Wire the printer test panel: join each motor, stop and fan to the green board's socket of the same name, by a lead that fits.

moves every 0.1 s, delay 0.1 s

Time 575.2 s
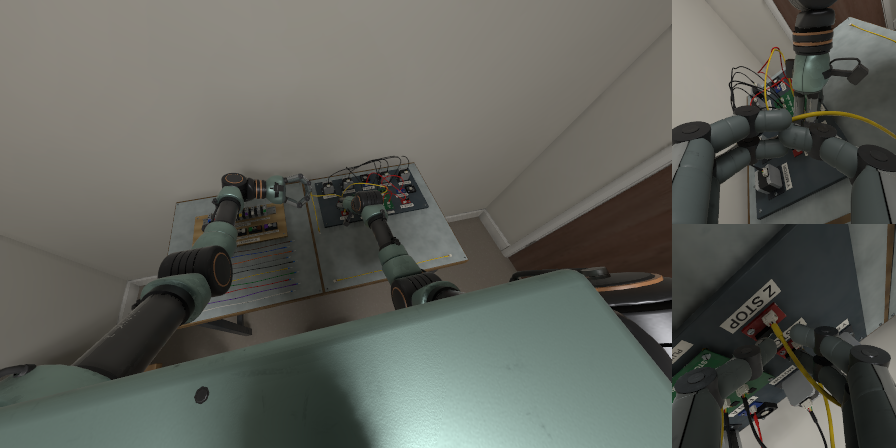C559 R511689380475584548413459526012t500484645i512514646m488514646e545624276 L479649369593531521497561421000t500505630i512497631m488497631e436604283

hold
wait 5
R500498497
R500498495t500504500i500496500m500496500
R500498495t500505500
Rt500505500i500496500m500495500
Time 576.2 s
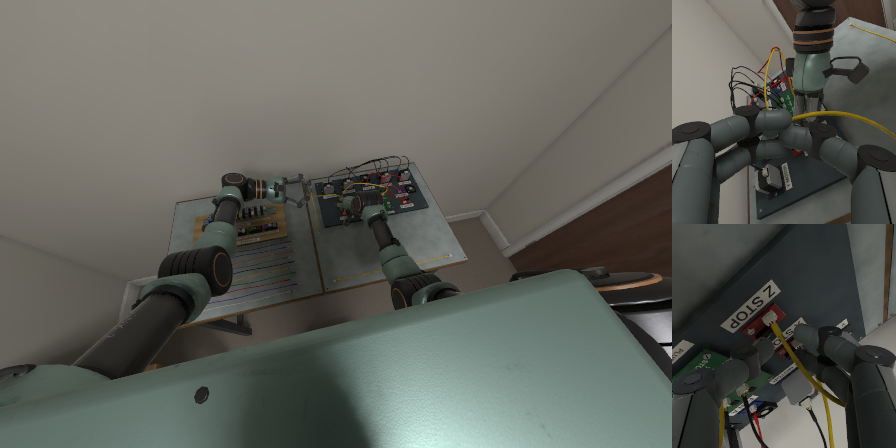C559 R511689380475584549413459526014t500484645i512515646m488515646e545625275 L479649369593531521497561421000t500505630i512497631m488497631e436604283

Rt500505500i500496500m500495500
Rt500505500i500496500m500495500
Rt500505500i500496500m500495500
Rt500505500i500495500m500495500
Rt500505500i500495500m500495500
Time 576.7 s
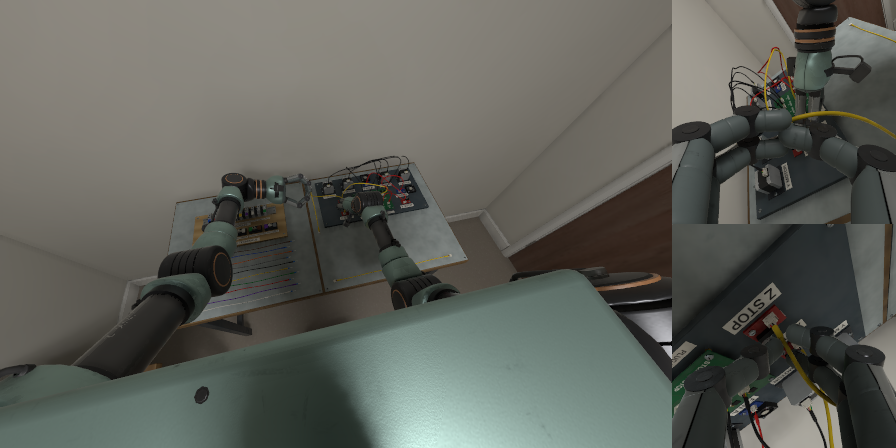C559 R511689379475584549413459526000t500491646i512509646m488508647e545625275 L479649369593531521497561421000t500505630i512497631m488497631e436604283

Rt500505500i500495500m500495500
Rt500500499i500495500m500495500
Rt500500499i500494500m500495500
Rt500505498i500497499m500498499
Rt500508498i500497498m500498498
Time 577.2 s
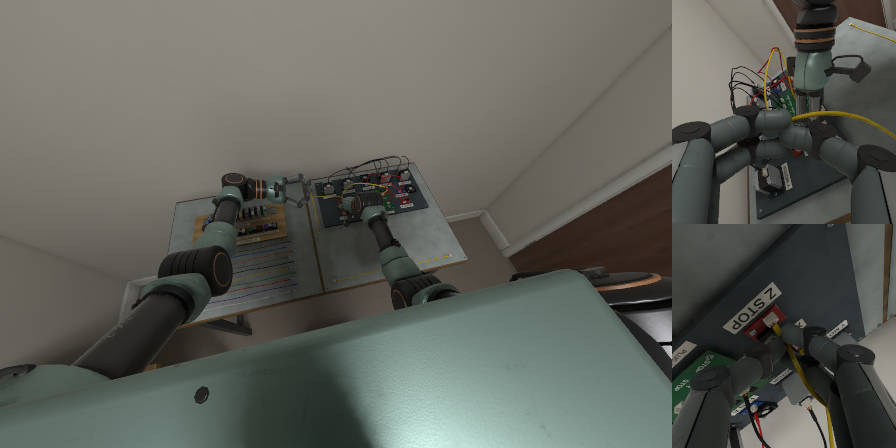C559 R511689380475584549413459526000t500492646i512505648m488503647e545625275 L479649370593531521497561421000t500505630i512497631m488497631e436604283

hold
hold
R501499501
R500500502
hold
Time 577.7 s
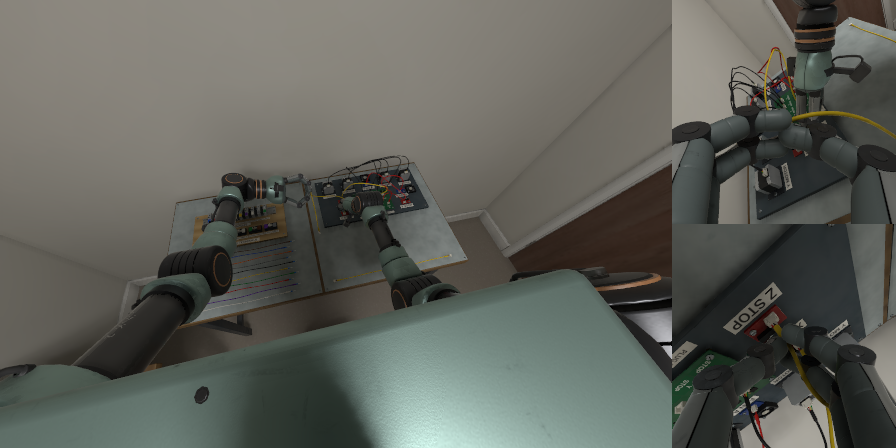C559 R511689380475584548413459526000t500495646i512506647m488503647e545625275 L479649370593531521497561421000t500505630i512497631m488497631e436604283

R500499500
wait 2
Rt500506497i500495498m500496499
hold
Rt500502498i500498498m500500499
Rt500494499i500504499m500507499
Rt500490499i500508499m500511499
Rt500489500i500509500m500511500
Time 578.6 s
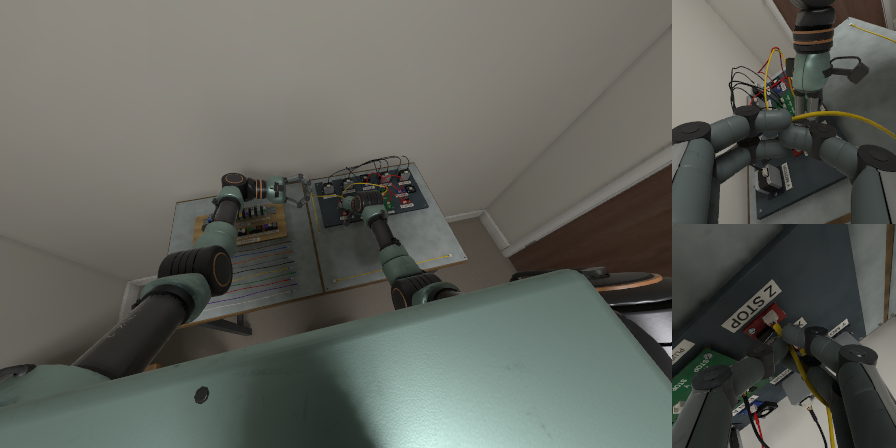C559 R511689380475584548413459526000t500494646i512507647m488505646e545625276 L479649370593531521497561421000t500505630i512497631m488497631e436604283

Ri500508500
Ri500504500
Rt500499500i500501500
hold
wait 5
R499499502
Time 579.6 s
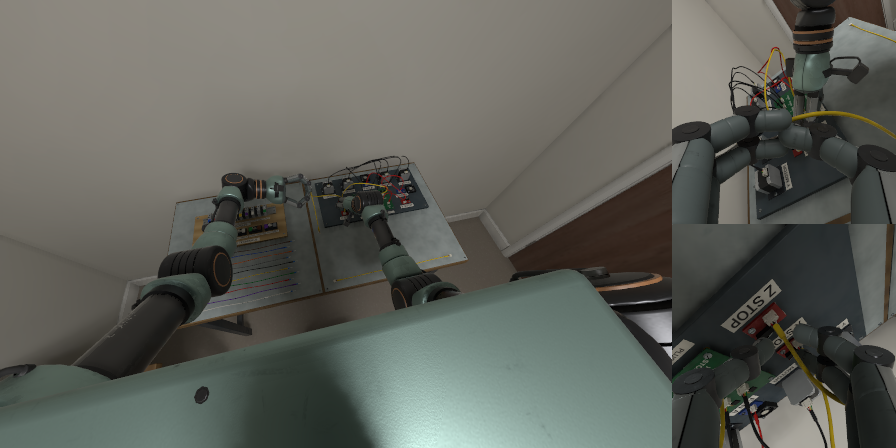C559 R511689380475584549413459526015t500483645i512515646m488515646e545625276 L479649369593531521497561421000t500505630i512497631m488497631e436604283

R498500504t500504500i500496500m500496500
Rt500505500
Rt500505500i500496500m500496500
Rt500505500i500495500m500495500
Rt500505500m500495500
